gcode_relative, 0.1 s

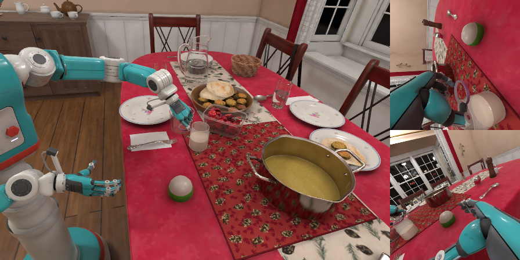R 357 76 878, 17 97 -18, 99 -17 0, 63, tips 10 -19 75, 14 80 75, 3 81 77, -8 81 74, -19 78 60. L 418 351 876, 22 38 -90, -86 51 0, 20, tips 10 -10 72, 10 -50 72, 4 -29 44, -7 -27 39, -14 -26 36. Camera 704 -183 1298, -35 73 -58, 88 47 7

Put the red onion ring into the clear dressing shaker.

T2 G91 G1 X8.1 Y16.6 Z-0.8 A-0.2 B0.2 C0.8 S4.7
T2 M100 (index) 0.3 1.1 -0.1
